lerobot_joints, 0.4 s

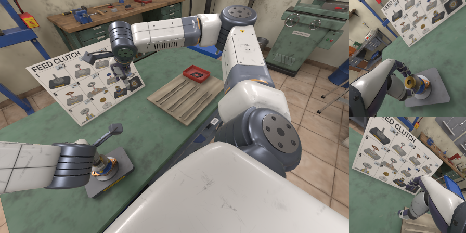R joints 109 58 -105 111 65 -71 69, 577 -268 194, 0 0 -100, 98 -19 0, 69, tips 15 5 125, 24 89 126, 6 89 125, -10 40 66, -22 39 60. L joints 135 -4 -131 130 68 -55 141, 401 -7 115, 1 -1 -100, -100 -5 -1, 42, tips 15 -18 125, 24 -75 126, 6 -75 125, -10 -40 65, -22 -39 60. Torso joints 703. Base. Camera 99 -57 548, 41 -47 -78, -75 -66 0
{"right_j1.pos": 108.7, "right_j2.pos": 57.8, "right_j3.pos": -105.4, "right_j4.pos": 111.3, "right_j5.pos": 64.9, "right_j6.pos": -71.3, "right_j7.pos": 69.4, "right_grip.pos": 72, "right_thumb_x.pos": 15.1, "right_thumb_y.pos": 4.9, "right_thumb_z.pos": 124.5, "right_index_x.pos": 23.6, "right_index_y.pos": 88.6, "right_index_z.pos": 125.5, "right_middle_x.pos": 5.9, "right_middle_y.pos": 88.8, "right_middle_z.pos": 125.4, "right_ring_x.pos": -10.0, "right_ring_y.pos": 40.5, "right_ring_z.pos": 66.1, "right_little_x.pos": -21.5, "right_little_y.pos": 38.7, "right_little_z.pos": 59.8, "left_j1.pos": 134.6, "left_j2.pos": -4.1, "left_j3.pos": -130.8, "left_j4.pos": 129.7, "left_j5.pos": 67.8, "left_j6.pos": -55.5, "left_j7.pos": 140.6, "left_grip.pos": 44, "left_thumb_x.pos": 14.9, "left_thumb_y.pos": -18.3, "left_thumb_z.pos": 124.5, "left_index_x.pos": 23.6, "left_index_y.pos": -75.0, "left_index_z.pos": 125.9, "left_middle_x.pos": 6.4, "left_middle_y.pos": -75.3, "left_middle_z.pos": 125.3, "left_ring_x.pos": -9.8, "left_ring_y.pos": -40.0, "left_ring_z.pos": 65.4, "left_little_x.pos": -21.6, "left_little_y.pos": -39.1, "left_little_z.pos": 59.9, "t1.pos": 703.0, "forward.pos": 0.0, "left.pos": 0.0, "turn_left.pos": 0.0}

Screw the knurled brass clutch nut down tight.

{"right_j1.pos": 108.6, "right_j2.pos": 57.8, "right_j3.pos": -105.5, "right_j4.pos": 111.3, "right_j5.pos": 64.8, "right_j6.pos": -71.2, "right_j7.pos": 69.5, "right_grip.pos": 72, "right_thumb_x.pos": 15.1, "right_thumb_y.pos": 4.2, "right_thumb_z.pos": 124.5, "right_index_x.pos": 23.6, "right_index_y.pos": 89.5, "right_index_z.pos": 125.5, "right_middle_x.pos": 5.9, "right_middle_y.pos": 89.7, "right_middle_z.pos": 125.4, "right_ring_x.pos": -10.0, "right_ring_y.pos": 40.5, "right_ring_z.pos": 66.2, "right_little_x.pos": -21.0, "right_little_y.pos": 38.7, "right_little_z.pos": 59.3, "left_j1.pos": 112.7, "left_j2.pos": -2.8, "left_j3.pos": -113.8, "left_j4.pos": 112.9, "left_j5.pos": 91.1, "left_j6.pos": -94.7, "left_j7.pos": 162.1, "left_grip.pos": 34, "left_thumb_x.pos": 14.9, "left_thumb_y.pos": -23.3, "left_thumb_z.pos": 124.5, "left_index_x.pos": 23.6, "left_index_y.pos": -68.0, "left_index_z.pos": 125.9, "left_middle_x.pos": 6.4, "left_middle_y.pos": -70.3, "left_middle_z.pos": 125.3, "left_ring_x.pos": -9.8, "left_ring_y.pos": -40.2, "left_ring_z.pos": 65.2, "left_little_x.pos": -21.4, "left_little_y.pos": -39.1, "left_little_z.pos": 60.0, "t1.pos": 704.0, "forward.pos": 0.0, "left.pos": 0.1, "turn_left.pos": 0.0}
